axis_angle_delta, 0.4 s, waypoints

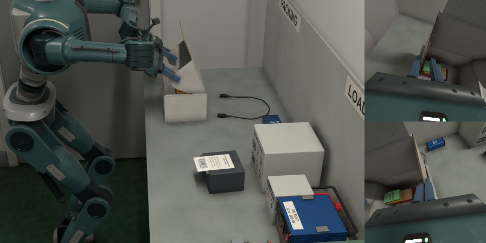R 466 -73 178, 81 -5 -58, -8 -100 -3, 2. L 468 128 174, 82 4 -57, 6 -100 2, 24. Base. Camera 343 -1815 1013, 7 86 -50, 100 -8 0

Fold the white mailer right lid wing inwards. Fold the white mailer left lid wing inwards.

right position: 0.0 0.1 0.0; rotation: -0.32 0.34 0.88 0.5; gripper: 0.4
left position: -1.1 0.0 2.3; rotation: 0.00 0.95 -0.30 7.9; gripper: 2.4
base: 0.0 0.0 0.0
